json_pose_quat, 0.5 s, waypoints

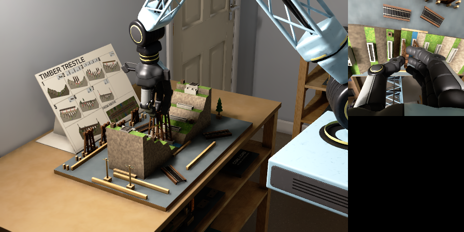R 693 29 171, 3 -13 -99, 20 -97 14, 4, tips 0 -13 176, 30 8 177, 0 14 179, -30 11 178. Base. Camera -278 1166 834, 56 -72 -42, -79 -61 -1
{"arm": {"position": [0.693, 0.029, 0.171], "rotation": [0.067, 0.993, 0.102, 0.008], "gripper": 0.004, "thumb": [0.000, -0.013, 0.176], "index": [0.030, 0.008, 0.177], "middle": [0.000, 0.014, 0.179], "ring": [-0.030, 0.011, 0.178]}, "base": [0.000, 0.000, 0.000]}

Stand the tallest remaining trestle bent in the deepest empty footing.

{"arm": {"position": [0.693, 0.029, 0.165], "rotation": [0.073, 0.993, 0.097, 0.007], "gripper": 0.001, "index": [0.030, 0.009, 0.178], "middle": [0.000, 0.013, 0.178]}}
